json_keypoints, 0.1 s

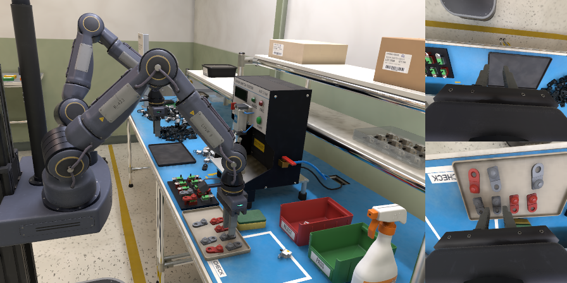R 495 -326 43, 0 0 -100, -4 100 0, 28. L 389 271 153, 0 0 -100, -2 100 0, 30. Base. Camera 140 -1120 622, 32 88 -34, 94 -33 5
{"right": {"points": [495.2, -326.2, 162.7, 496.2, -350.0, 42.6, 494.5, -301.9, 42.7]}, "left": {"points": [388.6, 270.6, 273.2, 388.6, 295.9, 153.2, 389.5, 245.6, 153.1]}, "base": [0.0, 0.0, 0.000]}

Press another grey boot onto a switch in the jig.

{"right": {"points": [495.4, -325.2, 160.0, 496.5, -349.1, 40.0, 494.7, -301.0, 40.1]}}
